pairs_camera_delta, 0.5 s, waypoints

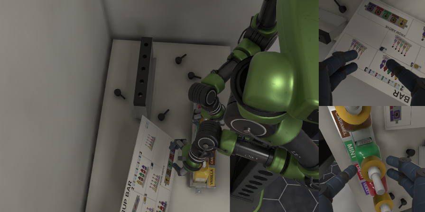R 182 65 1451, -14 38 92, -96 -28 -3, 48, tips 0 -33 146, 12 31 147, -12 32 146. L 56 179 1304, -42 8 91, 2 100 -8, 46, tips 0 32 146, 12 -31 146, -12 -31 146. Base. Camera 1548, -1 -41 -91

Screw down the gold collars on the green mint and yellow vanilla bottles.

R: position x=+0 y=+0 z=+0 grip=+1 thumb thumb_x=+0 thumb_y=+0 thumb_z=+0 index index_x=+0 index_y=+0 index_z=+0 middle middle_x=+0 middle_y=+1 middle_z=+0 | L: position x=+103 y=+21 z=+18 rotation rx=-12.3 ry=+35.7 rz=+2.6 grip=+1 thumb thumb_x=+0 thumb_y=+0 thumb_z=+0 index index_x=+0 index_y=+0 index_z=+0 middle middle_x=+0 middle_y=+0 middle_z=+0 | base forward=+0 left=+0 turn_left=+0.0
